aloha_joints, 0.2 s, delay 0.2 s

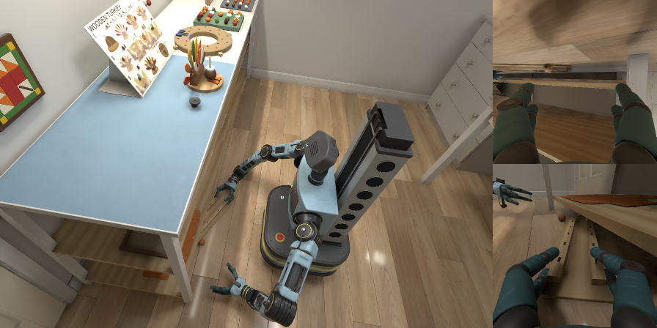R joints 45 32 -112 34 -151 -67 -56, 490 -186 36, 35 90 -24, 93 -36 0, 43, tips 19 -30 131, 19 30 131, -19 50 131, -19 -44 132. L joints 59 71 -137 100 90 56 -110, 391 311 91, 86 -40 -31, 42 91 0, 112, tips 19 66 131, 19 -66 131, -19 -66 131, -19 66 131. Torso joints 31. Base. Camera 324 738 1468, 3 -66 -75, -99 -14 8
[1.035, 1.244, -2.385, 1.742, 1.570, 0.984, -1.916, 1.00, 0.019, 0.066, 0.131, 0.019, -0.066, 0.131, -0.019, -0.066, 0.131, -0.019, 0.066, 0.131, 0.787, 0.554, -1.950, 0.585, -2.640, -1.170, -0.980, 0.38, 0.019, -0.030, 0.131, 0.019, 0.030, 0.131, -0.019, 0.050, 0.131, -0.019, -0.044, 0.132, 0.031, 0.000, 0.000, 0.000]

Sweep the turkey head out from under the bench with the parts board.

[1.035, 1.244, -2.385, 1.742, 1.570, 0.984, -1.916, 1.00, 0.019, 0.066, 0.131, 0.019, -0.066, 0.131, -0.019, -0.066, 0.131, -0.019, 0.066, 0.131, 0.796, 0.530, -1.973, 0.547, -2.670, -1.215, -0.961, 0.39, 0.019, -0.030, 0.131, 0.019, 0.031, 0.131, -0.019, -0.009, 0.115, -0.019, 0.009, 0.115, 0.031, 0.000, 0.000, 0.000]
